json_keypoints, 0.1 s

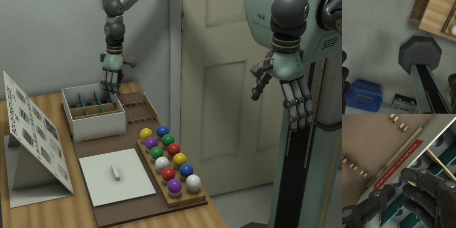R 403 -534 131, 10 6 -99, 83 54 12, 8, tips 0 -14 145, 23 11 146, 0 12 146, -23 12 146. L 396 295 447, 0 0 -100, 0 -100 0, 126, tips 0 76 145, 23 -74 147, 0 -74 147, -23 -74 147. Base. Camera 1145 987 1014, -47 -72 -51, -84 55 0
{"right": {"points": [390.8, -541.5, 250.1, 391.2, -541.3, 129.2, 414.5, -526.1, 132.6], "thumb": [0.0, -13.6, 145.0], "index": [23.0, 11.5, 146.1], "middle": [0.0, 12.1, 146.4], "ring": [-23.0, 11.7, 146.2]}, "left": {"points": [396.0, 294.2, 566.8, 395.6, 221.7, 446.5, 395.5, 367.8, 447.2], "thumb": [0.0, 75.7, 144.9], "index": [23.0, -74.0, 146.6], "middle": [0.0, -74.0, 146.6], "ring": [-23.0, -74.0, 146.6]}, "base": [0.0, 0.0, 0.000]}

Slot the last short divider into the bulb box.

{"right": {"points": [366.9, -536.0, 250.0, 367.4, -535.7, 129.2, 392.5, -524.5, 132.5], "thumb": [0.0, -13.1, 144.2], "index": [23.0, 11.6, 146.0], "middle": [0.0, 11.6, 146.4], "ring": [-23.0, 11.8, 146.1]}, "left": {"points": [396.2, 294.2, 566.8, 395.9, 221.7, 446.5, 395.7, 367.8, 447.1]}}
